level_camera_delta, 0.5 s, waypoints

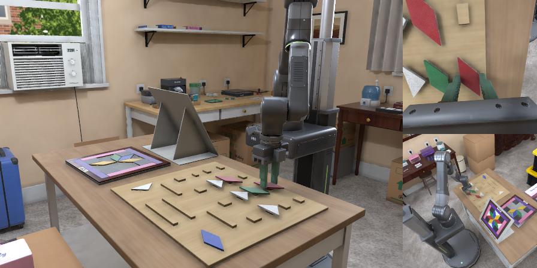R 208 398 968, 0 100 0, 79 0 61, 37. Base. Camera 428, 0 25 97, 100 0 0

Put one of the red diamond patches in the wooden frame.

R450469523500499500496 B500500500
